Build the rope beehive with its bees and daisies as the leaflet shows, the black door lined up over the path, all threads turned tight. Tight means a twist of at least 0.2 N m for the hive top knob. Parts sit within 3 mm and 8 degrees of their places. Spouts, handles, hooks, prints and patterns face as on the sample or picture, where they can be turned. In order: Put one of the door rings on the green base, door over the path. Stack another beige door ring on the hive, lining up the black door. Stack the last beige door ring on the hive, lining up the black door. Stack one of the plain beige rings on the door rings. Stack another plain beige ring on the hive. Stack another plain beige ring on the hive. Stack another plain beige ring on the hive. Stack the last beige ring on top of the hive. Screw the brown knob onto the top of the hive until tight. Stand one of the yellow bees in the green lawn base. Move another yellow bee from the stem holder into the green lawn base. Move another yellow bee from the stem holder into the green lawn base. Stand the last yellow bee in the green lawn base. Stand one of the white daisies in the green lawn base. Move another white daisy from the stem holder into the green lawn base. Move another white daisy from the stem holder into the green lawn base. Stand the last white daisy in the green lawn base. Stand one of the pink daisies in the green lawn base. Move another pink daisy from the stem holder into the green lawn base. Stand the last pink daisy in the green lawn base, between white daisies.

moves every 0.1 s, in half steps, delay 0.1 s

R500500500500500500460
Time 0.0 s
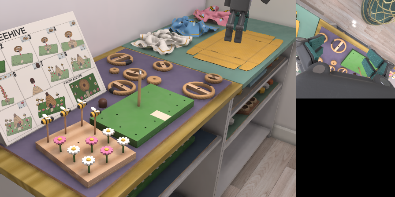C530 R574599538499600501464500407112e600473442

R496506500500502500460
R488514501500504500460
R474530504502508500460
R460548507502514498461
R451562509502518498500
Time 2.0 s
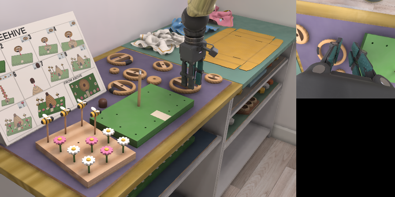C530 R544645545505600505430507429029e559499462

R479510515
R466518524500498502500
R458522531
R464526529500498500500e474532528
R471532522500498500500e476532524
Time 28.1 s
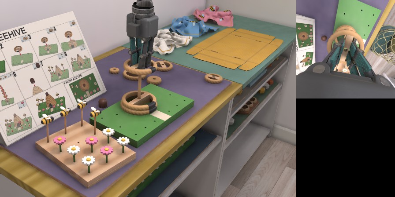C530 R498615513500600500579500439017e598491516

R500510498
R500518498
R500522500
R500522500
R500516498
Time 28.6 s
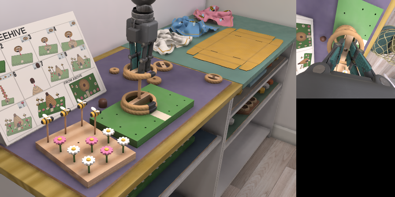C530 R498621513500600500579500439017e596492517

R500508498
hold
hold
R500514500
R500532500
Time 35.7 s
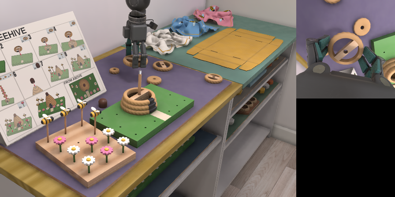C530 R494637571500600500534500406092e589511534

R506442411500456500500e537460485
R508444409498456498500e535464486
R508448407498458498500e531466482
R505450405500456500500
R505452405500452500500
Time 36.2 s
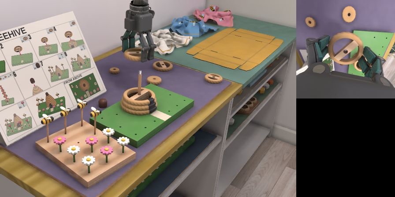C530 R496622547500600500569500428092e598500529

R507454405498450500500
R509460403498448498500
R507470403498448498500
R506494411498452500500
R505520427498458500500
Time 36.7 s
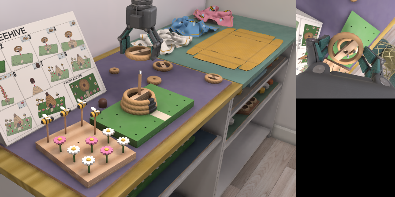C530 R498612518500600500596500472092e602495525

R503532460498470500500
R501530486500486500500
R500516498500496500500
hold
R500500500
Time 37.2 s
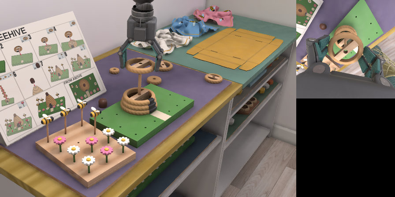C530 R498618513500600500599500486092e600497526

hold
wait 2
R500504498
R500510498
R500518498
R500522498e491512511
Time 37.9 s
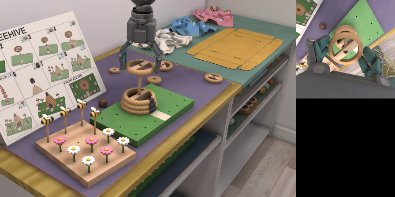C530 R498620513500600500599500486092e598498526

R500522500e493512511
R500518500e492508505
R500510498e496504500
Re498500500
hold
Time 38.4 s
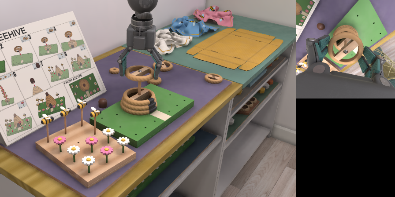C530 R498624513500600500599500486092e597499527

hold
R500500500
hold
hold
R500500500
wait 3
R500510500
R500524500
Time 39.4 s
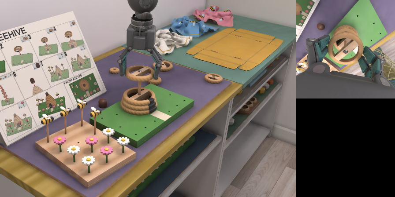C530 R498625513500600500599500486092e596500528

R500544500
R500556498
R500558498
R500550500
R500536500
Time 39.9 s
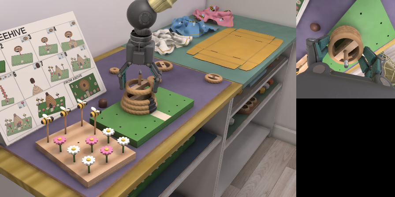C530 R498640513500600500599500486092e589504528

R500520498
R500508498
hold
hold
R500504500500498500512
hold
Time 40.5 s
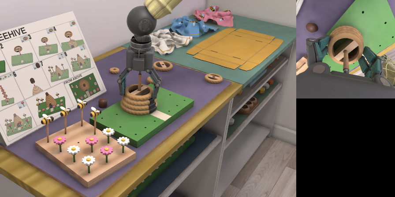C530 R498641513500600500599500486092e588505528

hold
hold
R502498498
hold
hold
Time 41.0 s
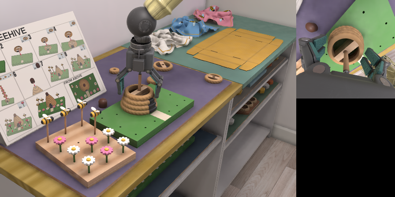C530 R498642513500600500599500487104e588505528

hold
R500486500
R500466500
R500438500
R500416502
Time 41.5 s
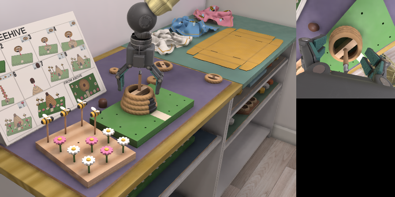C530 R498632513500600500599500487104e592503528

R505410516
R508422535
R517460565500498500500
R522500591500498500491e542524551
R525522602500498500500
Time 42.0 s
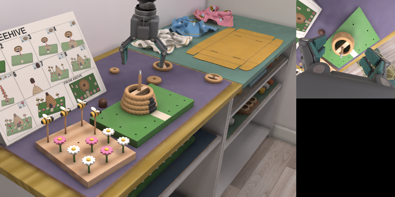C530 R502620526499600500599501488103e605501534

R525528604500496500500
R525530599
R525530599502498500500
R527532600502498500500
R525532600500498500500
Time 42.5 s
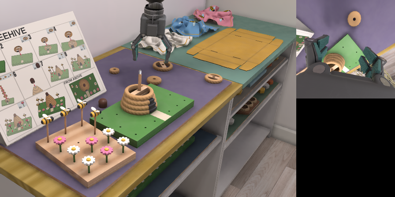C530 R510629557499600500600501491095e613510547

R525532599500498500500e523542544
R525532599502498500500e523542543
R527534598502496500500
R525534597
R525536597502498500500
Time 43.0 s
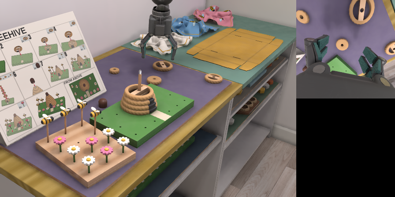C530 R516638581500600499600500493095e619522558

R525538595502498500500
R522544587502498500500e508550532
R517548575502498500500e504548528
R511542547
R505530520
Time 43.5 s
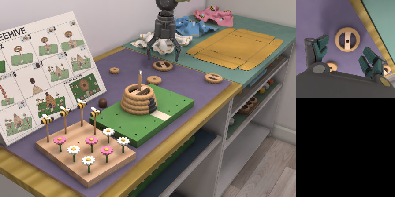C530 R522650603500600499600500495095e621534566

R502514502
hold
R500498498500498500500
hold
hold
